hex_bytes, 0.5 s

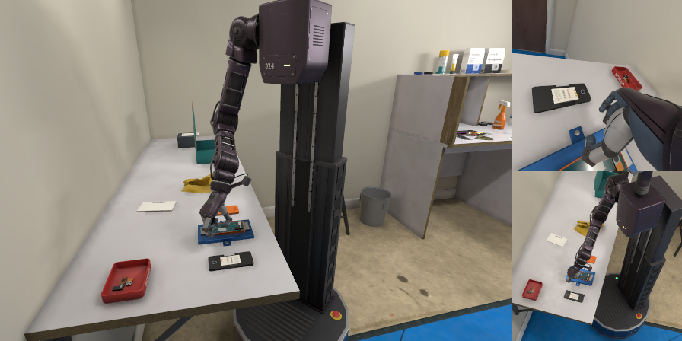R -108 453 715, 19 98 -6, -63 8 -77, 28, tips 13 11 91, 13 67 92, 5 36 62, -8 34 55, -18 32 50. Base. Camera 1257, 0 34 94, 100 1 0

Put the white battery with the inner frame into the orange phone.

96D8F783A8667BF380A6D800800800800800800800800800800800800800800800800800800
